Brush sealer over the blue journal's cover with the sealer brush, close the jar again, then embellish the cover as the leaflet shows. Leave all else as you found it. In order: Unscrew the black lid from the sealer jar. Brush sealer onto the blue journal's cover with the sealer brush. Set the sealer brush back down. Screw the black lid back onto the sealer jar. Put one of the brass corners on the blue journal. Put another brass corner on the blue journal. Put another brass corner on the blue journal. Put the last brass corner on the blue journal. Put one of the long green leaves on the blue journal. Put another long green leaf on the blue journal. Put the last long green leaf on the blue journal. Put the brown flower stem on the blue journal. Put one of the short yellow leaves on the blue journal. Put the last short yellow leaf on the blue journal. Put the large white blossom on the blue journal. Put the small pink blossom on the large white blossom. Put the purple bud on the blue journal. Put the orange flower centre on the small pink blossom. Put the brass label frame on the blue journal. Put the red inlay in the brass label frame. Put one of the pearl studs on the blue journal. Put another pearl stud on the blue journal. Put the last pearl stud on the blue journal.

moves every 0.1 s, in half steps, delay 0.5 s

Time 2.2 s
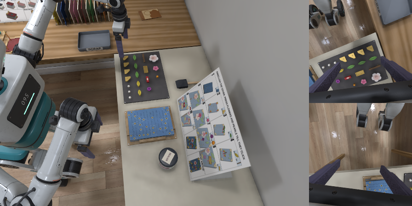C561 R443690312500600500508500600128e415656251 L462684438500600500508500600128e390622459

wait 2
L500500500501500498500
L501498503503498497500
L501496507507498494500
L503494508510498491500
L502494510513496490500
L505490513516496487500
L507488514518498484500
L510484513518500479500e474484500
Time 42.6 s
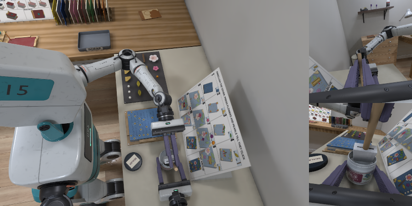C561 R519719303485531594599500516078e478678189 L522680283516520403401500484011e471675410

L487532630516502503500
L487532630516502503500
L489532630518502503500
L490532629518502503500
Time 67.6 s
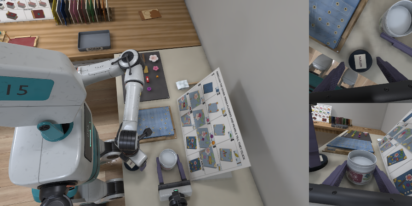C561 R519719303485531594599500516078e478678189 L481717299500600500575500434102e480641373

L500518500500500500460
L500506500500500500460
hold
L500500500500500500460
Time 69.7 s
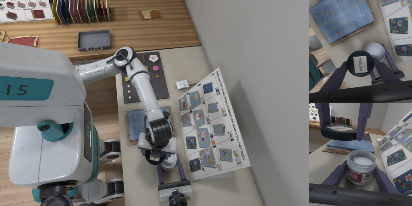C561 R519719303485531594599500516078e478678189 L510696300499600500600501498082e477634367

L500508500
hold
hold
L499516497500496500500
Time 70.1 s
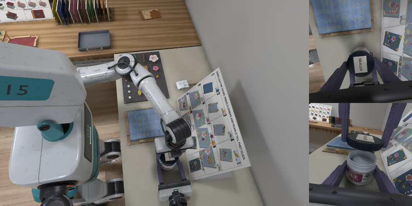C561 R519719303485531594599500516078e478678189 L519701300500600500598500520082e479637363

L500532496500494500500
L502536496500496500500
L501530498500500500500
L498520499500516500500
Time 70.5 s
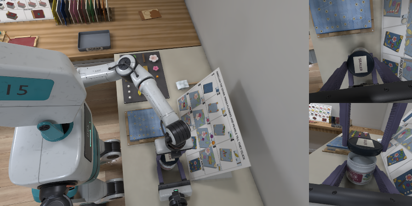C561 R519719303485531594599500516078e478678189 L519702300500600500598500519082e479638363

L498510499500538500500
L498504499498570499500
L498504499500594500500
L497504501500606500500
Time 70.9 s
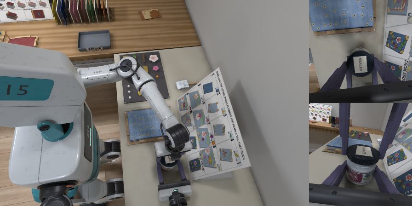C561 R519719303485531594599500516078e478678189 L520709300500600500598500522082e480641363

L496504500500612500500
L495504502500612500500
L497504503500612500500
L497504503500612500500
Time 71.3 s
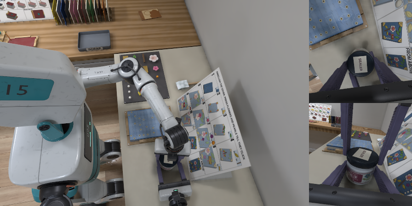C561 R519719303485531594599500516078e478678188 L519710300500600500594500465082e481643364

L497504503500612500500
L496504505500612500500
R503500499 L498504506500614500500
L498504506500614500500
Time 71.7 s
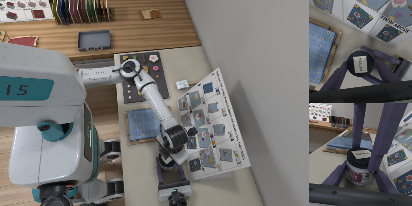C561 R519719303485531594599499516078e478678188 L519710300500600500546500411082e482646365

L499504506500612500500
L499504506502612501500
L501504507502612501500
L501504507500612500500
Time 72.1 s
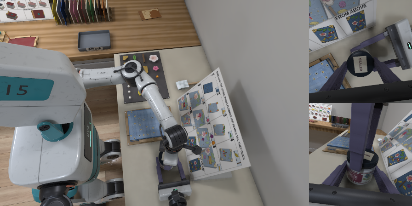C561 R518719303485531594599499516078e478678189 L519710300500600500455500411082e482648366

L504504506500612500500
L504504506503612499500
L504504506503610499500
L505504504500610500500
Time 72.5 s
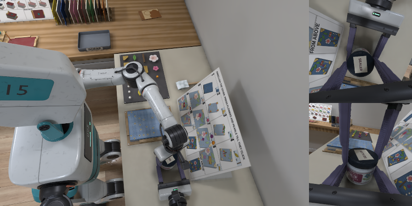C561 R518719303485531594599500516078e478678189 L519710300500600500407500464082e483650366

L505504504500612500500
L506504502501612498500
L504504502501612498500
L504504502501612498500
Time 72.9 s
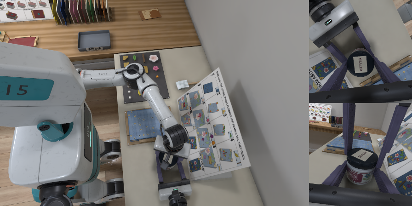C561 R519719303485531594599500516078e478678189 L519710300500600500411500546082e483652366

L504504502500610500500
L502502501500600500500
L502502501501588498500
L502502501500568500500
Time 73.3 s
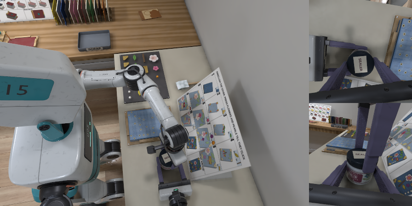C561 R519719303485531594599500516078e478678189 L520710300500600500475500597082e484654365

L502502501500544500514
L502502501500522500512
hold
hold
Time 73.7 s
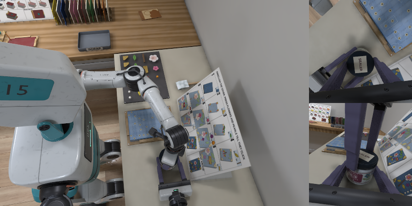C561 R519719303485531594599500516078e478678189 L520711300500600500548500588082e484655365

L500500500500496500500
L500500500500482500500
L498500499500462500500
L497498501500438500500
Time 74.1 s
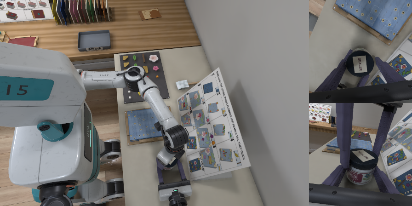C561 R519719303485531594599500516078e478678188 L520711300500600500566500576095e484655365

L499498502500422500500
L499498502500422500500
L497500501500430500500
L500500500500448500500
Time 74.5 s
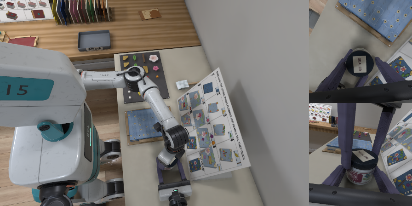C561 R519719303485531594599500516078e478678188 L520711300500600500554500584094e484655365

L500500500500466500460
L498500499500482500460
L498500499500494500460
L500500500
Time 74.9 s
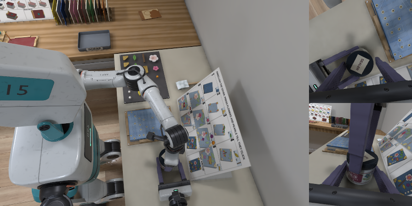C561 R519719303485531594599500516078e478678188 L519711300500600500500500600094e484654366

hold
L501500503502502501460
L501500503502502501490
L499500502500500500490
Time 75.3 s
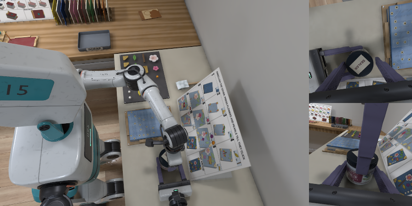C561 R519719303485531594599500516078e478678188 L519711300500600500483500599094e484654366

L499500502500500500490
hold
hold
hold
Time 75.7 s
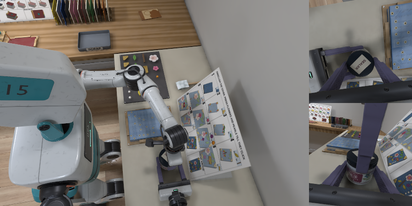C561 R519719303485531594599500516078e478678189 L519711300500600500484500599082e484654365

hold
L499500502502516501500
L499500502502532501500
L499500502502536501500
